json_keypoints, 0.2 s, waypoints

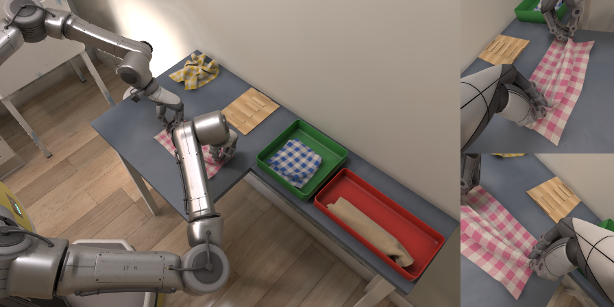R 639 -188 42, -30 1 -95, 91 30 -28, 0, tips 18 47 132, 25 61 135, 6 60 134, -11 58 132. L 608 18 43, -31 -5 -95, -79 57 23, 0, tips 18 -45 134, 28 -58 136, 7 -57 136, -11 -51 131. Base. Camera 293 -709 968, 34 45 -83, 73 -68 -7
{"right": {"points": [674.9, -189.7, 156.8, 629.9, -191.4, 45.1, 648.2, -185.4, 39.5], "thumb": [18.1, 46.8, 132.3], "index": [25.1, 61.3, 135.0], "middle": [5.8, 59.5, 133.6], "ring": [-10.9, 57.6, 131.7]}, "left": {"points": [645.2, 24.7, 156.4, 600.0, 23.7, 44.8, 615.9, 12.4, 40.3], "thumb": [17.7, -45.4, 133.6], "index": [27.6, -57.6, 135.7], "middle": [6.8, -56.6, 135.6], "ring": [-11.3, -51.3, 131.3]}, "base": [0.0, 0.0, 0.000]}

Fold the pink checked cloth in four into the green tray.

{"right": {"points": [674.2, -189.3, 159.3, 628.5, -190.7, 47.9, 647.4, -184.4, 42.0], "thumb": [18.1, 57.9, 128.2], "index": [23.3, 51.4, 131.2], "middle": [6.2, 58.1, 132.9], "ring": [-10.9, 58.1, 131.7]}, "left": {"points": [643.9, 24.6, 159.0, 597.8, 24.1, 47.7, 613.7, 12.7, 43.0], "thumb": [19.7, -68.0, 123.5], "index": [22.2, -43.4, 129.7], "middle": [5.8, -48.8, 132.0]}, "base": [-0.1, 0.8, 0.000]}
